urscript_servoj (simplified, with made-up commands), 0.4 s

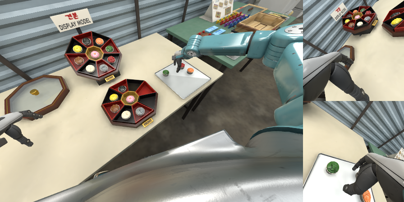R joints 94 52 -110 85 56 -46 65, 599 -352 71, -1 1 -100, 98 -20 -1, 34, tips 15 13 124, 15 81 125, 7 43 74. L joints 109 93 -122 127 52 -46 46, 407 390 103, 0 0 -100, -100 5 0, 96, tips 15 12 123, 21 -105 124, 4 -105 125. Torso joints 337. Base. Head -19 57. Camera 124 -22 529, 51 -17 -84, -32 -95 0
right: servoj([1.6446, 0.9160, -1.9270, 1.4869, 0.9700, -0.8001, 1.1284])
right: rq_move(164)
right: set_thumb([0.015, 0.013, 0.124])
right: set_index([0.015, 0.081, 0.125])
right: set_middle([0.007, 0.043, 0.074])
left: servoj([1.9015, 1.6265, -2.1245, 2.2109, 0.8993, -0.8045, 0.8008])
left: rq_move(0)
left: set_thumb([0.015, 0.012, 0.123])
left: set_index([0.021, -0.105, 0.124])
left: set_middle([0.004, -0.105, 0.125])
set_torso([0.337])
set_base([0.000, 0.000, 0.0000])
set_head([-0.3256, 1.0005])

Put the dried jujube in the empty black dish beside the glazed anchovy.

right: servoj([1.5860, 0.8049, -1.8819, 1.1051, 1.1063, -0.7669, 1.0222])
right: set_thumb([0.015, 0.012, 0.124])
right: set_index([0.015, 0.080, 0.125])
right: set_middle([0.007, 0.044, 0.073])
left: servoj([1.9012, 1.6273, -2.1246, 2.2110, 0.8996, -0.8038, 0.7999])
left: set_middle([0.004, -0.106, 0.125])
set_head([-0.3233, 1.0005])
